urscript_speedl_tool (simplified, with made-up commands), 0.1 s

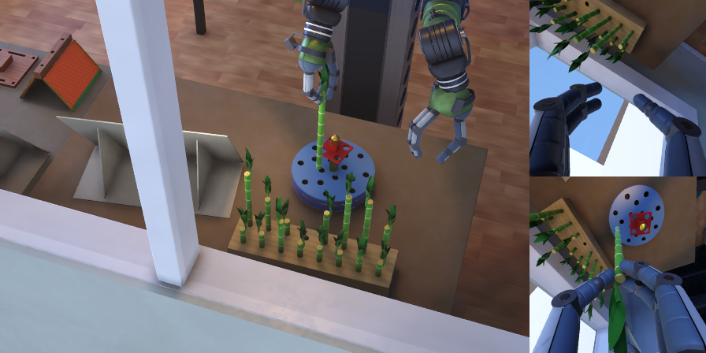R 102 1217 1274, 13 99 -11, 61 0 79, 5, tips 0 -12 146, 12 10 147, -12 11 147. L 321 1222 1101, -32 83 -46, 94 35 -3, 40, tips 0 29 145, 12 -28 147, -12 -28 147. Base. Camera 1602, -1 76 65, 100 2 0

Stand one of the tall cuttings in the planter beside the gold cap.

right: speedl(in_tool([0.041, 0.099, -0.036, -0.09, 0.04, -0.17]), a=5)
right: rq_move(251)
right: set_thumb([0.000, 0.000, 0.000])
right: set_index([0.000, 0.000, 0.000])
right: set_middle([0.000, 0.000, 0.000])
left: speedl(in_tool([0.000, 0.000, 0.000, 0.00, 0.00, 0.00]), a=5)
left: rq_move(175)
left: set_thumb([0.000, 0.000, 0.000])
left: set_index([0.000, 0.000, 0.000])
left: set_middle([0.000, 0.000, 0.000])
set_base([0.000, 0.000, 0.00])
